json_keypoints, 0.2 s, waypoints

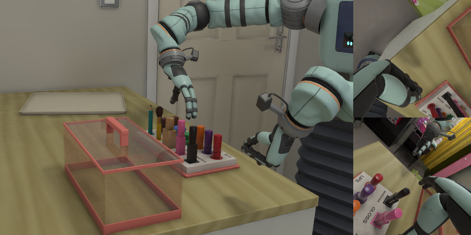R 496 -266 932, 2 -1 -100, 42 91 0, 81, tips 13 -30 91, 18 109 91, 4 110 91. L 540 -35 916, -18 -95 -25, -2 -25 97, 0, tips 10 -34 104, 18 -39 104, 3 -42 105. Base. Camera 1196 425 1195, -68 -68 -27, -72 70 4
{"right": {"points": [493.8, -264.6, 1052.4, 474.5, -311.7, 932.6, 517.2, -220.6, 932.1], "thumb": [12.8, -29.9, 90.5], "index": [17.7, 108.8, 90.8], "middle": [3.7, 109.7, 91.2]}, "left": {"points": [561.5, 78.6, 946.1, 539.4, -38.0, 925.7, 539.7, -32.9, 906.4], "thumb": [9.9, -33.5, 103.7], "index": [18.1, -38.8, 104.4], "middle": [3.2, -41.6, 105.3]}, "base": [0.0, 0.0, 0.000]}

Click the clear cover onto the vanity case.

{"right": {"points": [519.9, -255.1, 1060.8, 511.7, -306.5, 941.5, 552.3, -214.5, 941.5], "thumb": [13.0, -29.5, 91.7], "index": [17.7, 106.3, 92.8], "middle": [3.7, 108.6, 91.8]}, "left": {"points": [562.0, 78.7, 945.8, 539.9, -37.9, 925.4, 540.2, -32.9, 906.0], "thumb": [11.0, -36.4, 102.8], "index": [18.0, -40.4, 104.2], "middle": [3.4, -40.8, 104.4]}, "base": [0.0, -0.1, 0.000]}
